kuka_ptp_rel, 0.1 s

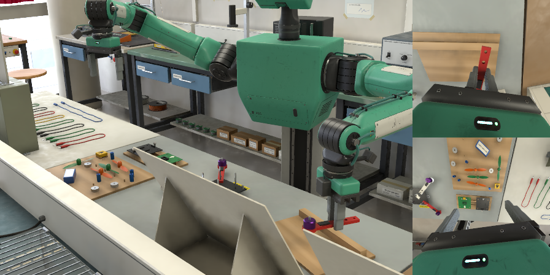R joints 144 59 -126 96 -64 100 -149, 536 -413 326, 0 0 -100, 0 -100 0, 110. L joints 100 54 -104 79 96 -85 -14, 669 435 91, 1 1 -100, 62 79 1, 17. Torso joints 594. Base. Camera 1688 825 680, -76 -56 -33, -58 81 -4

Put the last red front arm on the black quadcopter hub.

L: PTP_REL {A1 0.53, A2 0.19, A3 0.90, A4 2.31, A5 -0.03, A6 -1.05, A7 -5.44}
L: GRIP(0.0)
